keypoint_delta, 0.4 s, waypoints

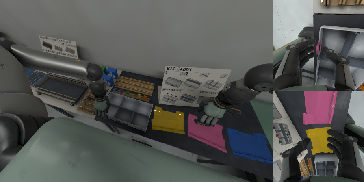R 355 492 180, 0 100 0, -30 0 -95, 50, tips 0 -35 145, 23 33 146, 0 33 146, -23 33 146. L -210 580 231, -8 97 -21, 33 22 92, 23, tips 0 20 145, 23 -17 146, 0 -21 147, -23 -17 146. Base. Head 17 54. Camera 1424, 0 82 58, 100 0 0

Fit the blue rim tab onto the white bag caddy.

R500500500501500505499500496t500500499i500500500m500500500r500500500 L499492500502500504499498496t500502500i500498500m500501500r500498500 B500500500 E499501
